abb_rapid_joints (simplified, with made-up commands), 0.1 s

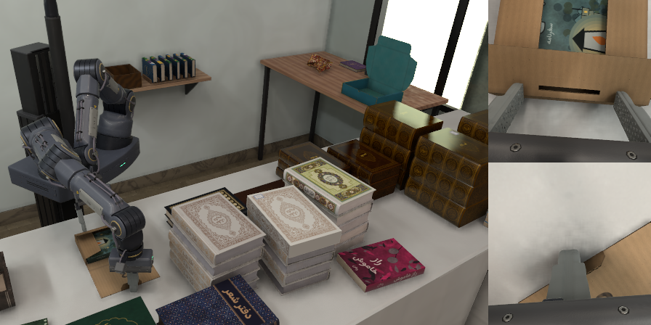R joints 27 70 25 27 -45 79 -131, 649 -449 773, 2 -2 -100, -88 -48 0, 0. L joints -71 71 -17 79 -23 24 52, 394 -300 799, 44 -26 -86, -51 -86 0, 95. Torso joints 436. Base. Camera 1304 -1157 1717, -37 79 -49, 89 45 5
T_ROB_R: MoveAbsJ [26.6,69.6,25.5,27.4,-44.6,79.2,-131.2], v10, fine, tool0;
T_ROB_R: g_MoveTo 0.0;
T_ROB_L: MoveAbsJ [-71.4,70.7,-16.9,79.4,-22.5,24.2,51.5], v10, fine, tool0;
T_ROB_L: g_MoveTo 94.8;
Set_torso [435.7];
Set_base [0.0,0.0,0.0];

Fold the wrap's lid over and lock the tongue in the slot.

T_ROB_R: MoveAbsJ [26.3,69.5,25.5,26.7,-44.4,80.2,-131.6], v30, fine, tool0;
T_ROB_R: g_MoveTo 0.2;
T_ROB_L: MoveAbsJ [-70.9,71.4,-16.6,79.0,-22.4,24.4,51.3], v40, fine, tool0;
Set_base [0.0,0.1,0.0];
